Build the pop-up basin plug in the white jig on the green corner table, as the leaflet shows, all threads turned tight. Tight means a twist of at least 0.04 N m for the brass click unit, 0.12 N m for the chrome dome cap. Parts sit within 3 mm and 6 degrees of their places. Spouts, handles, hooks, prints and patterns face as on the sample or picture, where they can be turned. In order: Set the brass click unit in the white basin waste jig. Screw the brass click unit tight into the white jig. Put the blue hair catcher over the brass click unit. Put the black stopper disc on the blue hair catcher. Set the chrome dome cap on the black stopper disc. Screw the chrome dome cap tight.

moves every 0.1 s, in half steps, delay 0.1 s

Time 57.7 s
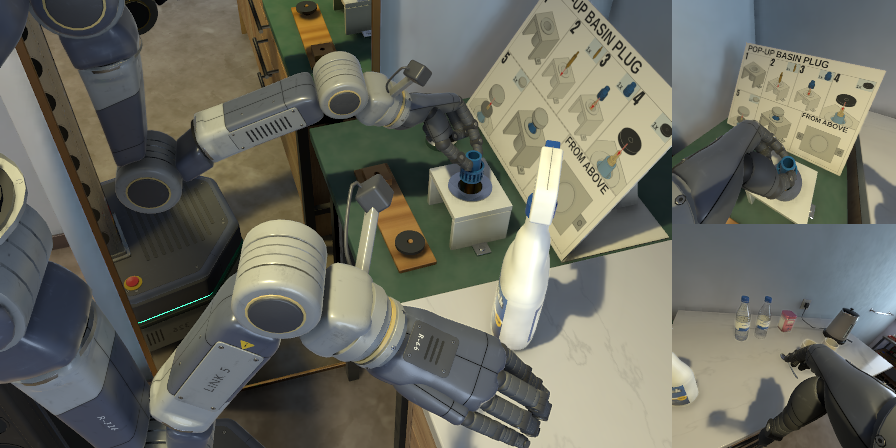C546 R528648340527593525589486457096t515488623i521606624m504606625r487607622l472604602e452672336 L543682453556574464445501416009t515469624i516436625m507455563r490457556l478458551e427675441

hold
hold
L500512500
L500526500
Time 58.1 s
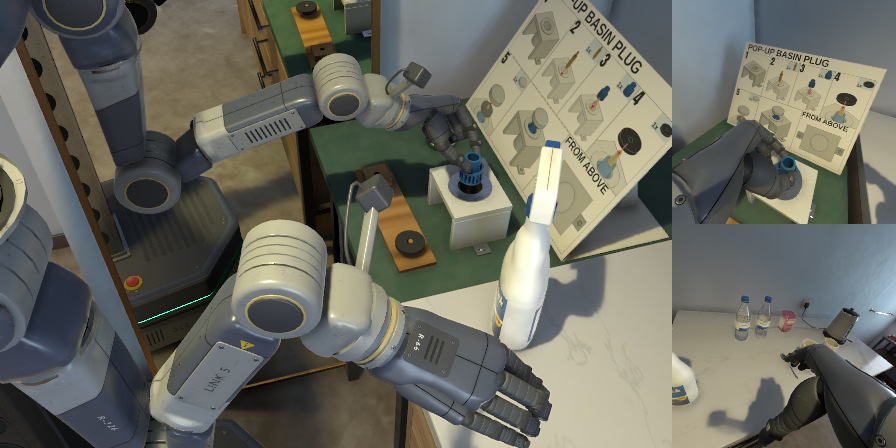C546 R528648340527593525589486457096t515488623i521606624m504606625r487607622l472604602e452672336 L543683453556574464445501416009t515469624i516436625m507455563r490457556l478458551e427675441

L497534499
L497536499
L497532499
L498524501t501493498i501508498
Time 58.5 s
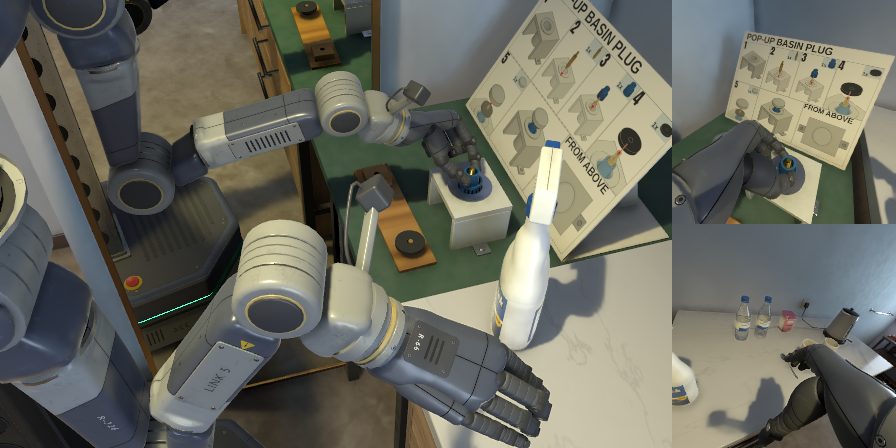C546 R528648340527593525589486457096t515488623i521606624m504606625r487607622l472604602e452672336 L543691453556574464445500416009t515469624i516436625m507455563r490457556l478458551e424675440

L498512501t500497499i500503499
L498504501t500501500i500499500
L497500499t500502500i500498500
Lt500503500i500497500
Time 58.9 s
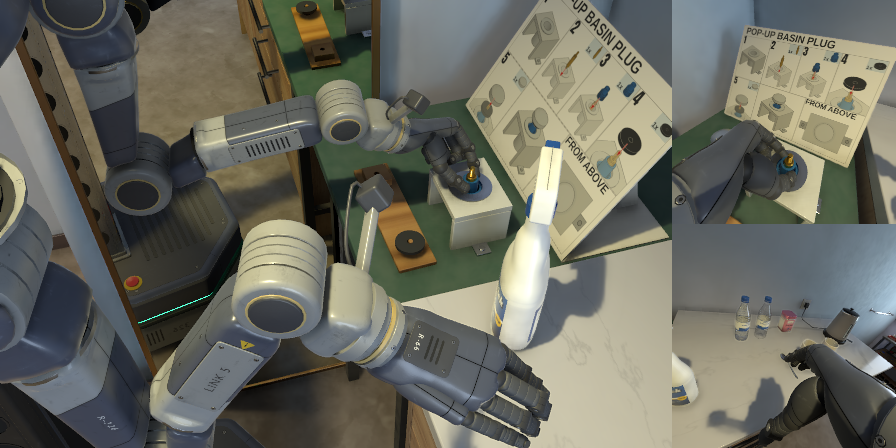C546 R528648340527593525589486457096t515488623i521606624m504606625r487607622l472604602e452672336 L543693453556574464445501416011t515471624i515435625m507455563r490457556l478458551e424675440

Lt500503500i500497500
hold
hold
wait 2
L498484501t500509500i500492500m500501504r500501504l501502502
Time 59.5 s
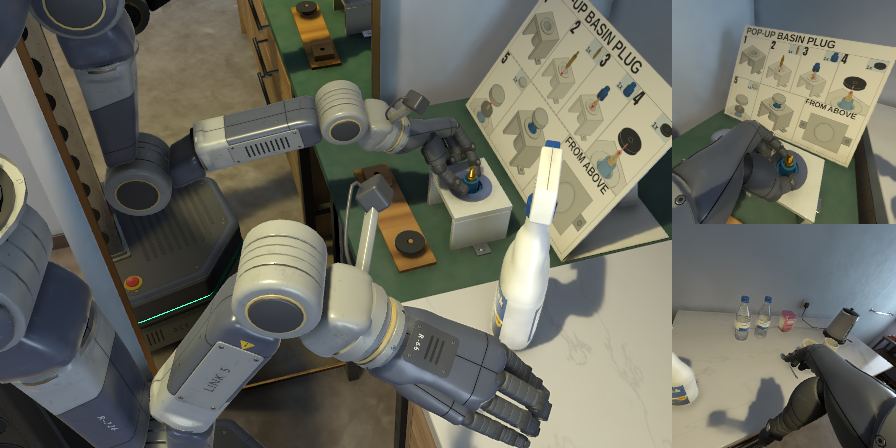C546 R528648340527593525589486457096t515488623i521606624m504606625r487607622l472604602e452672336 L543693453556574464445501416015t515473624i515432625m507455563r490457556l478458551e423675440

L496466500t500517500i500484500m500501506l500501503
L484450493498502501500m500500506r500502507l501502505
L470446485497504499500m500500506l500501504
L441476473498506497500m500501505r500499503
